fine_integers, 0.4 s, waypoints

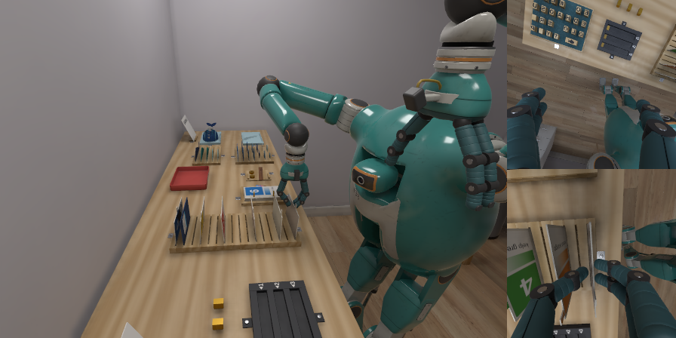R 308 -160 107, -1 -1 -100, -96 26 1, 8, tips 0 -13 145, 12 12 147, -12 12 146. L 328 292 407, 0 0 -100, 0 -100 0, 126, tips 0 75 145, 12 -74 147, -12 -74 147. Base. Camera 707 560 580, -31 -86 -40, -94 34 0
30808,-15960,10685,18991,-24847,24,773,0,-1308,14520,1152,1186,14655,-1151,1164,14618,32803,29199,40655,-31415,-7,1,12610,0,7515,14544,1151,-7406,14654,-1151,-7406,14654,0,0,0

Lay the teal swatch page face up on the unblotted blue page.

30812,-15940,10730,19069,-24725,-83,0,0,-908,14520,1151,736,14655,-1152,814,14617,32727,29163,40759,-31411,0,-1,12610,0,7515,14544,1151,-7406,14654,-1151,-7406,14654,1,-18,-1
